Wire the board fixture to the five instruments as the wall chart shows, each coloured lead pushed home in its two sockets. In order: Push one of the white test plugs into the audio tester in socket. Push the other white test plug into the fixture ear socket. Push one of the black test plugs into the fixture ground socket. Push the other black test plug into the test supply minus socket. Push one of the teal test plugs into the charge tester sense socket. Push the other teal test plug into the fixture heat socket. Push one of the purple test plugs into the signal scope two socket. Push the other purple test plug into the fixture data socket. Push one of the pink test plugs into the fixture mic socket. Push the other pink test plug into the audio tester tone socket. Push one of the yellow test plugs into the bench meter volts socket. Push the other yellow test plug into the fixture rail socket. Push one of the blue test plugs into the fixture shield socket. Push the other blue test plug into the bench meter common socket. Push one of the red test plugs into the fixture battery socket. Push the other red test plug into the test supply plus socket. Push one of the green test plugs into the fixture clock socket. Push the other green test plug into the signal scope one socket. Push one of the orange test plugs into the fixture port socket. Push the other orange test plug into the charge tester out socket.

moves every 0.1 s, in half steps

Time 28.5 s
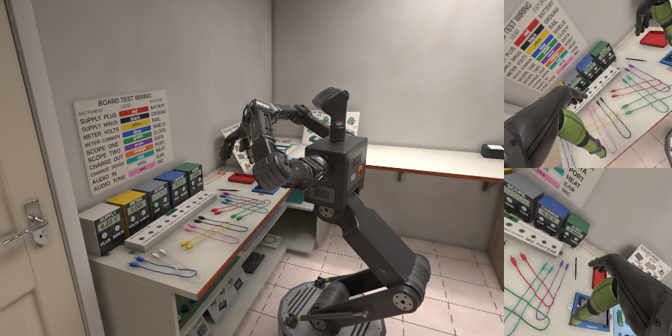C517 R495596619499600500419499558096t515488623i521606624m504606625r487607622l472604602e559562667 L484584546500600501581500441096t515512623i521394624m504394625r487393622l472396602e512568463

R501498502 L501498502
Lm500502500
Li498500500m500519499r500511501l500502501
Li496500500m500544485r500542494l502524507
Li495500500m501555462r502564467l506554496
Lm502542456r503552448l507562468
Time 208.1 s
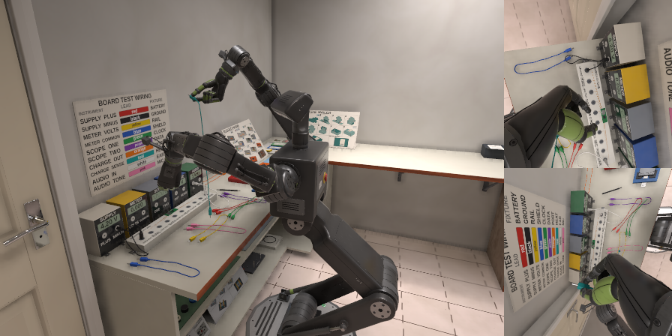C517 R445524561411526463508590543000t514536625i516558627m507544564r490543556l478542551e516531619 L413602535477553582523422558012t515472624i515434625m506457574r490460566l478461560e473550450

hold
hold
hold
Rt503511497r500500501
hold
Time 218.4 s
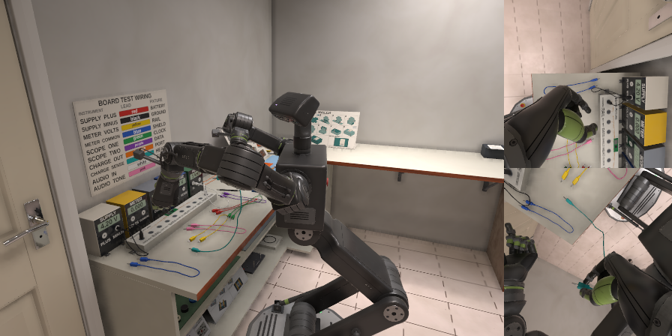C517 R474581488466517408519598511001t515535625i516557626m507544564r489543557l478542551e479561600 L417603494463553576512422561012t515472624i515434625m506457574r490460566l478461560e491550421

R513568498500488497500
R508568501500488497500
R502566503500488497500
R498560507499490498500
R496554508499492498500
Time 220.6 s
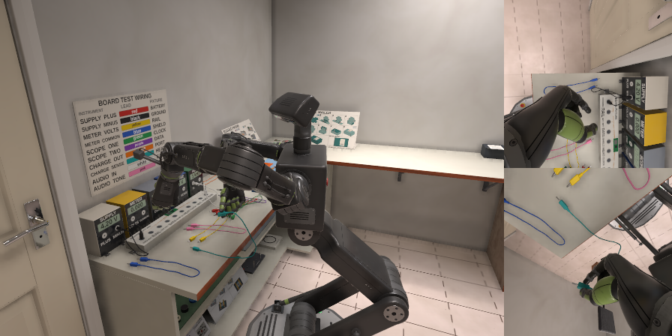C517 R471612490479518404521597514001t515535625i516557626m507544564r489543557l478542551e474583606 L417603494463553576512422561012t515472624i515434625m506457574r490460566l478461560e491550421

hold
hold
R500502500497502500500 L503498498495502506500t500497499i500503499l501500499
R495510496496506501500 L505502489488504514500t501493498i501508498m500500499r500499498l501499498
R479528491492510503500 L505514466481504521500t500497500i500503500m500499500r500500499l501500500
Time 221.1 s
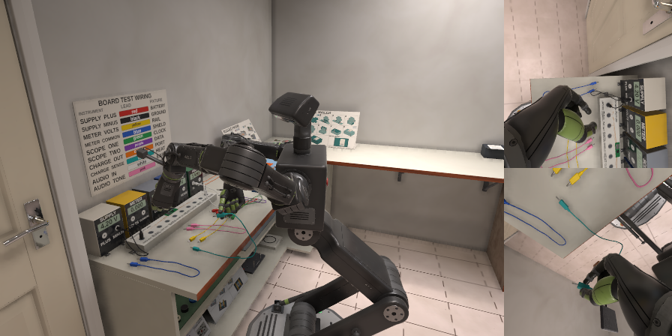C517 R470613490476515404520597511001t515535625i516557626m507544564r489543557l478542551e474584606 L417603492460555573519427565006t515468623i516438624m506457573r490460565l479461559e492550421

R462544486491512504500 L507524442475504526500t501494499i501506499m500500499r500500498l500500499
R451558481491512502500 L510532426473504527500t501490497i501509497m500500497r500500497l500500497
R445564479491512502500t502512496 L510536416473502525500t499504501i499497501m500500501r500500501l500500501
R441568477491514502500t502514496i502487496 L511538413471500521500t499507502
R445564479492512503500t502516495i502486495m500501499 L510536419471500518500r500500502l500500502
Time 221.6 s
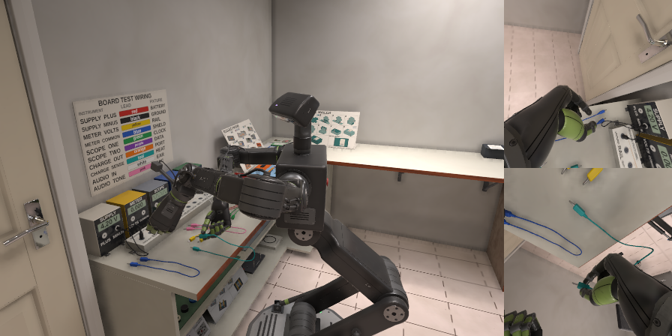C517 R454630484465507407519598500000t515536625i516557626m507544564r489543557l478542551e472597602 L419614470449562560536452580007t515469624i515437625m506457574r490460566l479461559e503563409

R459548485492508503500t502517494i502484494 L509526441478500514500r500500501
R475530493497506502500t502518494i503482493 L506516464483498507500e511550482
R489512498498504501500t502516494i503484494 L503506483490498503500e502524493
R498502501t502511497i502489497r500500499 Le502510496
Ri502490497
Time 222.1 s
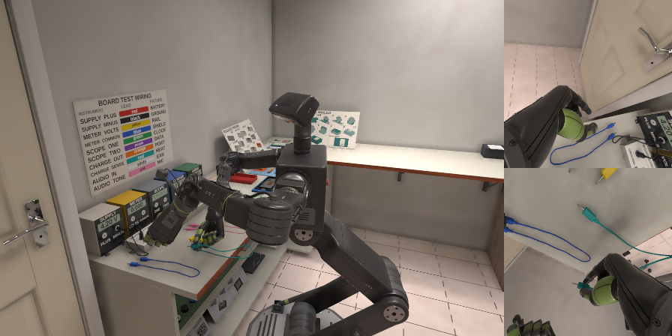C517 R449636482461504408518598497001t515536625i516558626m507545563r490543556l478542551e472604599 L420617463446565554538462584010t515471625i515436626m506456574r490460566l479461559e506574404

Rm500500501
Rt501511497i501489496r500500501
B498494500
B495482499
B491469498
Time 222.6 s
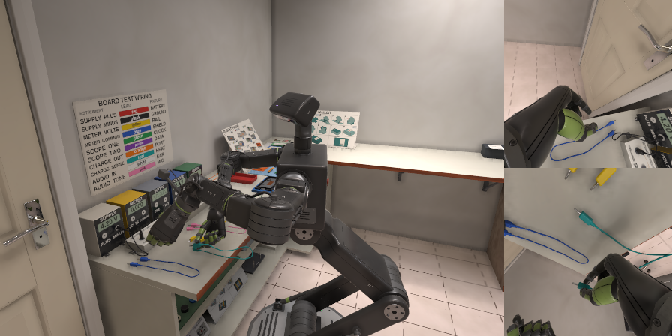C517 R450637484461505408518598497001t515535625i516557626m507545564r490543557l478542551e474604603 L420618465446565554538461584010t515471625i515436626m506456574r490460566l479461559e508574407

B488458497
B485450496
B483444496
B483442496
B483441496
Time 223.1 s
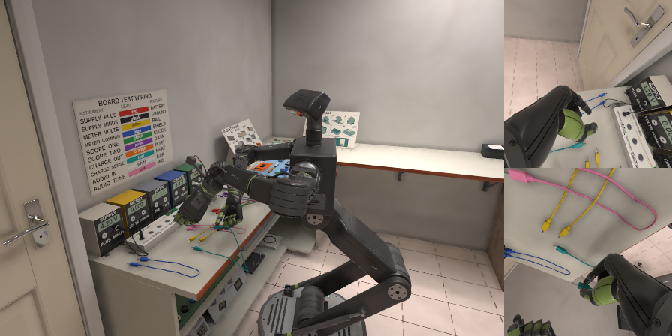C517 R466636515460504408518598496001t515535625i516557626m507545564r490543557l478542551e489604629 L436617496447565555539462584010t515471625i515436626m506456574r490460566l479461559e520574433

B484444496
B485450496
B488457497
B491467498
B494480499
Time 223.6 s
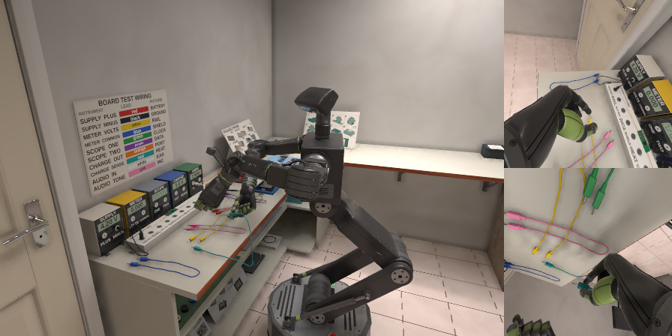C517 R478636538459504409518598496001t515535625i516557626m507545564r490543557l478542551e503604653 L448617520447565555540462583010t515471625i515436626m506456574r490460566l479461559e532575456

B497492499
hold
hold
hold
hold
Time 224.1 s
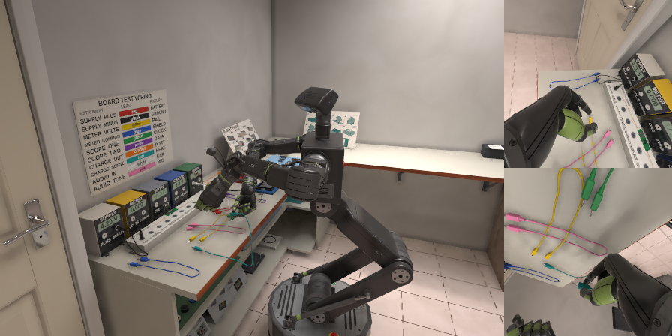C517 R478636538459504409518598496001t515535625i516557626m507545564r490543557l478542551e504604655 L447618520448565555540461583010t515471625i515436626m506456574r490460566l479461559e533574458

hold
hold
hold
hold
hold
hold
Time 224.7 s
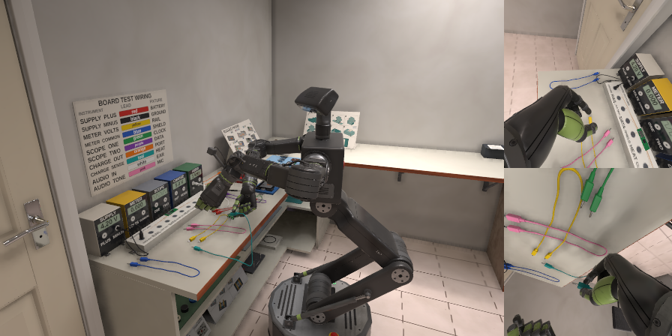C517 R478636538459504409518598496001t515535625i516557626m507545564r490543557l478542551e504604655 L448617520448565555540462583010t515471625i515436626m506456574r490460566l479461559e533574458

hold
hold
R500496503 L498506494494502505500
R499496506 L495518484485502511500
R498494507500502500500 L496536471478502514500e508518494
R498494507 L499554458472502513500e513496498
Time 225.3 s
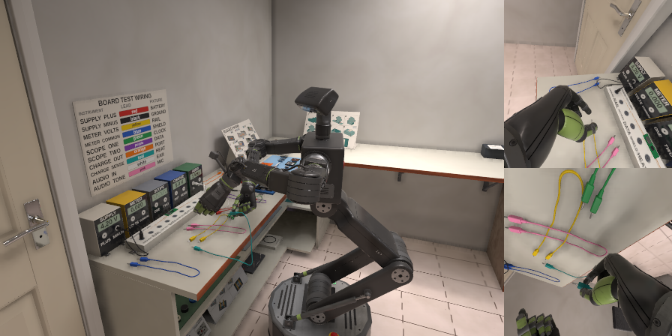C517 R477636539458504409518598496001t515535625i516557626m507545564r490543557l478542551e504604655 L447622516444567550544473586010t515471625i515436626m506456574r490460566l479461559e534577457

L512558449468502511500e518472501
R500498503499500498500 L525556447466500508500e515466504
R501498502 L526564458469500505500e498492504
L519572471475500503500
L511558485487500502500
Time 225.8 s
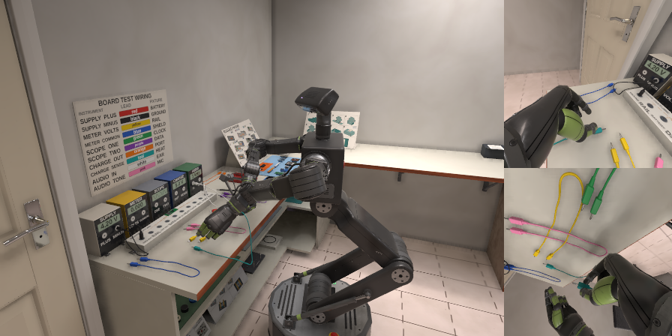C517 R477636539458504409519598496001t515535625i516557626m507545564r490543557l478542551e505604656 L451639504441574532546498589010t515471625i515436626m506456574r490460566l479461559e535575457

L505538494
L503516500
R502498503 L502502503
hold
L501498502
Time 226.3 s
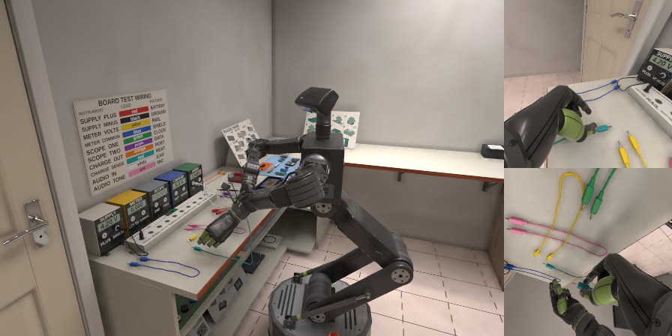C517 R477635539458504409519598496001t515535625i516557626m507545564r490543557l478542551e505604656 L452646503440574530546502589010t515471625i515436626m506456574r490460566l479461559e534579457

hold
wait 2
L492504509499502498500
L483514517
L473526525499502498500
L467532526499504498500
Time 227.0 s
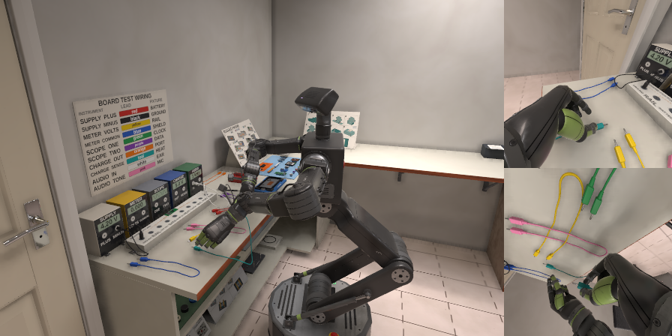C517 R477636539458504409519598496001t515535625i516557626m507545564r490543557l478542551e505604656 L448650506441575530547502588010t515471625i515436626m506456574r490460566l479461559e531591456

L479530518
L493520508
L501508504
hold
hold
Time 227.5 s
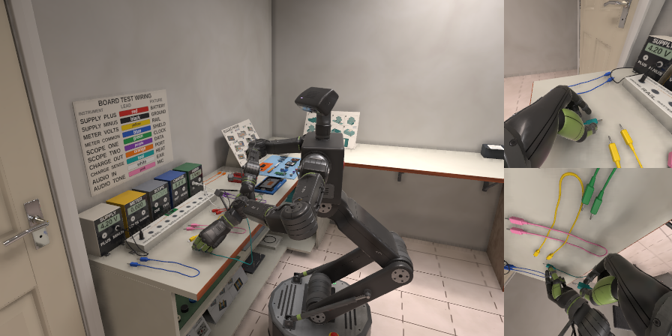C517 R477636539458504409519598496001t515535625i516557626m507545564r490543557l478542551e505604656 L445655508442576531549502587010t515471625i515436626m506456574r490460566l479461559e530603457

L501498502
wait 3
L501498502
L501502502
L501504502
L501506502
L501506502
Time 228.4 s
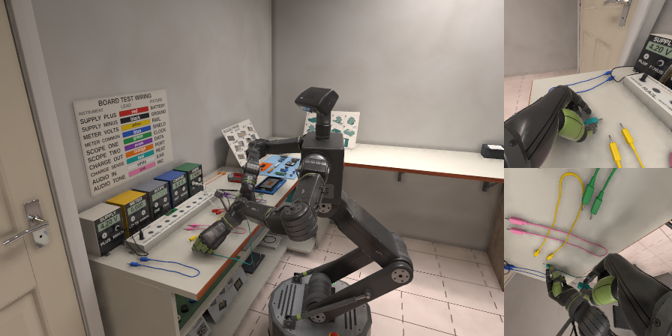C517 R477636539458504409519598496001t515535625i516557626m507545564r490543557l478542551e505604656 L445657508442576531549502587010t515471625i515436626m506456574r490460566l479461559e530605457

L501506502
L501506502
L501508502
L503508500
L501496502t499501500
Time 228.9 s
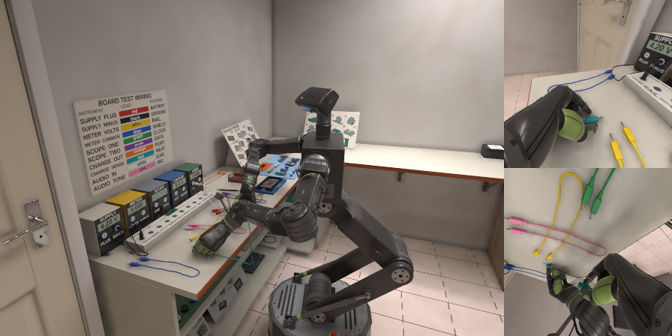C517 R477635539458504409519598496001t515535625i516557626m507545564r490543557l478542551e505604656 L445658508442575531549502587009t517470624i515436626m506456574r490460566l479461559e530606457

hold
Lt498501500
hold
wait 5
Lt500495500i501506500
hold
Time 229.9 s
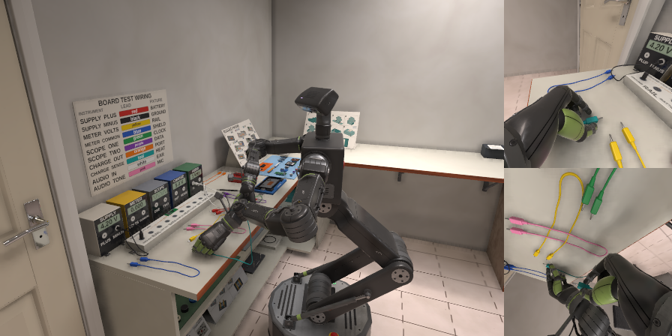C517 R477636539458504409519598496001t515535625i516557626m507545564r490543557l478542551e505604656 L445658509442575531549502587007t515469625i516439626m506456574r490460566l479461559e530606457

Lt500494500i501507500
Lt500495500i501506500
Lt500499500i500504500
Lt500494498i501507497m500500499r500500499
Lt501487495i502513494m500500497r500500497l500500498
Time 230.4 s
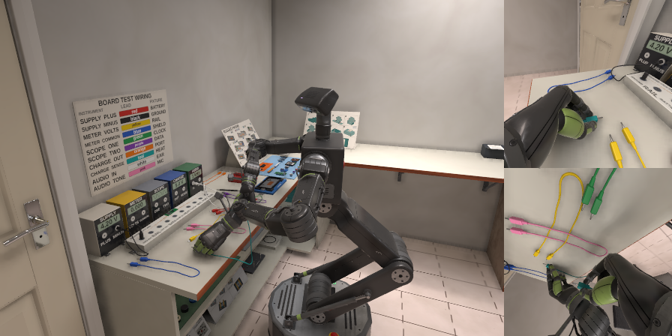C517 R477636539458504409519598496001t515535625i516557626m507545564r490543557l478542551e505604656 L445658508442575531549502587002t515467625i516444626m506456574r490460566l479461559e530606457

Li502511495l501500497
Lt501492498i501506498m500500497r500500497
Lm500500497r500500497l501499497
Li501507498m500500497r500500497
Lm500500497r500500497l500500498
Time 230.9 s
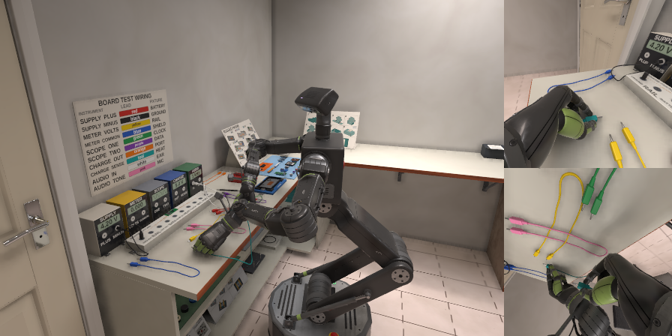C517 R477636539458504409519598496001t515535625i516557626m507545564r490543557l478542551e505604656 L445658509442576531549502587001t515466624i516443626m506456568r490460560l479460555e530606457

Lm500500497r500500497l500500498
Rt501512496i502490497
Lm500500497r500499498l500499498
R502496503503504500500 L507488502
R503494510507512502500 L514470502
R502486526510520503500 L517450513498504501500m500499499r500498499l500499500
